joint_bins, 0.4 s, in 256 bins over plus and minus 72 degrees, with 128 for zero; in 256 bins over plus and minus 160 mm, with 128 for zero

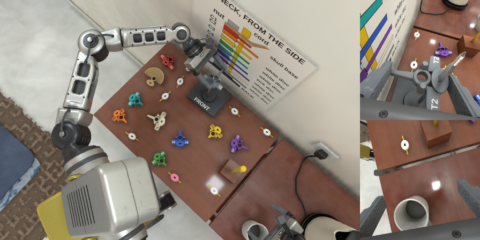R joints 122 64 -123 87 -51 85 -87, 438 -322 183, -10 42 -90, 97 23 0, 110. L joints 97 52 -100 76 143 -54 115, 576 189 202, 28 -77 -57, -94 -34 0, 84. Torso joints 361. Base. Camera 263 -67 1117, 12 19 -97, 86 -52 0

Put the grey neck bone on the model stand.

128 128 128 128 128 128 128 255 106 126 133 123 129 137 112 178 128 128 128 128
